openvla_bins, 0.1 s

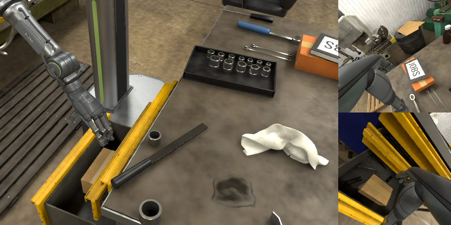R -278 61 1153, -24 79 56, 91 39 -15, 114, tips 18 -21 144, 27 139 142, 5 129 149, -15 129 143, -38 133 115. L 500 -519 1067, -7 73 68, -93 -30 22, 114, tips 18 13 147, 25 -124 148, 5 -124 149, -15 -125 145, -33 -123 122. Camera 1516, 7 -73 -68

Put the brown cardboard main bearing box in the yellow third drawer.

done
